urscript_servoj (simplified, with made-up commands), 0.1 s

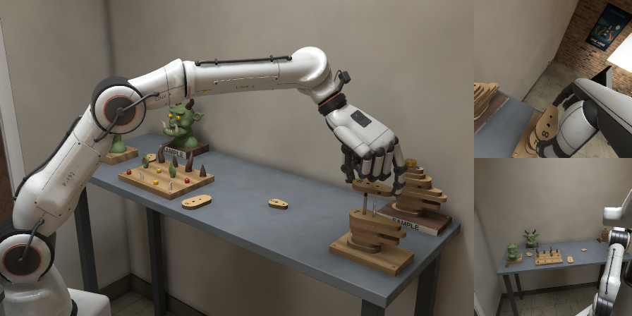R joints 56 31 59 -49 75 48, 422 -670 1048, 18 -8 -98, -41 -91 0, 63, tips 22 8 177, 22 123 178, 9 63 91, -14 60 81, -31 59 74. Torso joints 384. Base. Camera -713 -725 1513, 89 30 -35, 31 -95 -1
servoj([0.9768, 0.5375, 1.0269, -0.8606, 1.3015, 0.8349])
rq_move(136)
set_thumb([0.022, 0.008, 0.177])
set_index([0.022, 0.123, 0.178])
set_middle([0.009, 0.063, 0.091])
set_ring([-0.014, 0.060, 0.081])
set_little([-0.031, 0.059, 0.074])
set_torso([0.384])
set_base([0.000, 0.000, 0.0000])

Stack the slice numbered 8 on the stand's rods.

servoj([0.9727, 0.5309, 1.0400, -0.8647, 1.2968, 0.8441])
rq_move(165)
set_thumb([0.022, 0.015, 0.177])
set_index([0.021, 0.116, 0.178])
set_middle([0.009, 0.063, 0.092])
set_ring([-0.015, 0.060, 0.082])
set_little([-0.030, 0.058, 0.074])
set_base([0.000, 0.000, -0.0001])
